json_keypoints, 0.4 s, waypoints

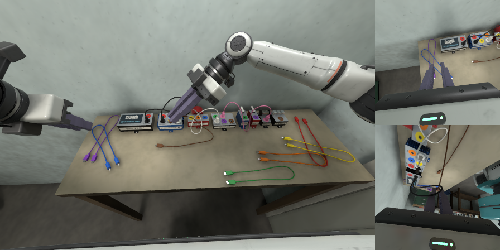R 452 30 1021, -24 69 -68, -94 -33 0, 12. L 411 290 1036, 47 1 -88, 0 -100 -1, 21. Base. Head -2 50. Camera 147 -3 1338, 65 -3 -76, -4 -100 0
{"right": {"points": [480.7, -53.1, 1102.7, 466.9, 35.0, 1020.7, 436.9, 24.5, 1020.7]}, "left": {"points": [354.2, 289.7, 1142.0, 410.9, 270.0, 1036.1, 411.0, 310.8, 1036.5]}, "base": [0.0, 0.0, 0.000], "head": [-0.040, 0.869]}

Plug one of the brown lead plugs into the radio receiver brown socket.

{"right": {"points": [490.1, -55.9, 1113.5, 450.3, 2.0, 1015.7, 435.6, -11.6, 1015.6]}, "left": {"points": [354.2, 290.0, 1141.9, 410.9, 270.2, 1036.0, 411.1, 311.0, 1036.3]}}
